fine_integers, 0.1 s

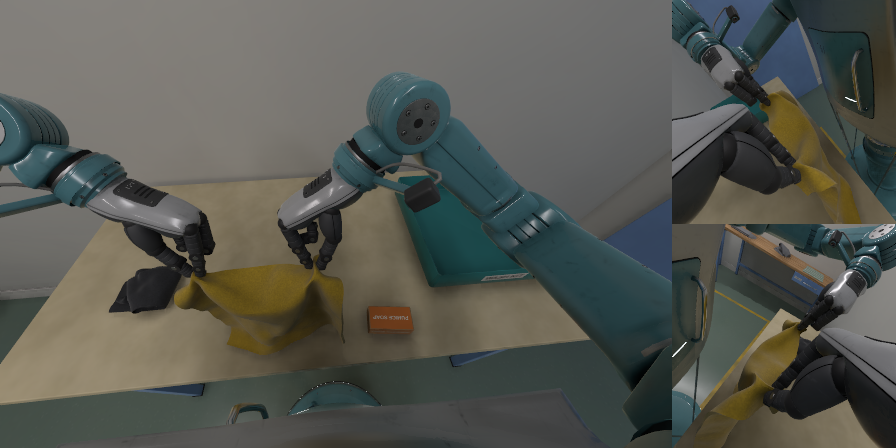R 319 15 1057, -25 3 -97, 4 100 2, 0, tips 19 35 125, 17 51 125, 6 45 63. L 319 180 1057, -25 -4 -97, -4 100 -3, 0, tips 14 -36 125, 17 -51 126, 6 -45 63. Base. Head -5 51. Camera 149 -7 1346, 63 -5 -77, -8 -100 0
31862,1459,105733,-581,-28835,-416,0,1857,3458,12479,1670,5067,12541,644,4475,6261,31948,18037,105676,497,-28844,452,0,1409,-3605,12474,1661,-5128,12555,615,-4479,6279,0,0,0,-847,8829

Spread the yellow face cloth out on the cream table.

35996,1409,102455,-590,-29550,-418,0,1775,6247,11342,2178,2433,11196,644,4477,6298,36065,18061,102425,494,-29554,433,0,1844,-6435,11211,2238,-2361,11092,615,-4458,6335,-2,13,0,-847,8828
